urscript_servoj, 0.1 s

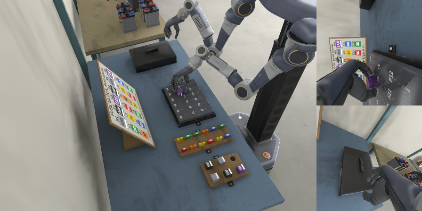R joints 19 27 29 117 -3 -105 -17, 383 -451 167, 0 1 -100, 83 -56 0, 30, tips 15 25 124, 21 69 125, 4 69 125, -12 70 122, -28 72 109. L joints -43 33 -24 69 -42 -90 19, 471 -80 61, 30 64 -70, -90 43 0, 41, tips 15 -19 124, 23 -75 125, 6 -75 125, -10 -40 65, -22 -39 59. Torso joints 589. Base. Camera 785 795 993, -13 -65 -75, -95 29 -8
servoj([0.3286, 0.4673, 0.5084, 2.0471, -0.0593, -1.8328, -0.2966]) # right
rq_move(176) # right
set_thumb([0.015, 0.025, 0.124]) # right
set_index([0.021, 0.069, 0.125]) # right
set_middle([0.004, 0.069, 0.125]) # right
set_ring([-0.012, 0.070, 0.122]) # right
set_little([-0.028, 0.072, 0.109]) # right
servoj([-0.7488, 0.5767, -0.4250, 1.2070, -0.7358, -1.5760, 0.3361]) # left
rq_move(146) # left
set_thumb([0.015, -0.019, 0.124]) # left
set_index([0.023, -0.075, 0.125]) # left
set_middle([0.006, -0.075, 0.125]) # left
set_ring([-0.010, -0.040, 0.065]) # left
set_little([-0.022, -0.039, 0.059]) # left
set_torso([0.589])
set_base([0.000, 0.000, 0.0000])

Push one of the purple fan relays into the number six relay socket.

rq_move(174) # right
set_thumb([0.015, 0.024, 0.124]) # right
set_index([0.021, 0.070, 0.126]) # right
set_middle([0.004, 0.070, 0.125]) # right
servoj([-0.7475, 0.5759, -0.4230, 1.2160, -0.7328, -1.5763, 0.3350]) # left
set_thumb([0.014, -0.019, 0.124]) # left
set_little([-0.021, -0.039, 0.060]) # left
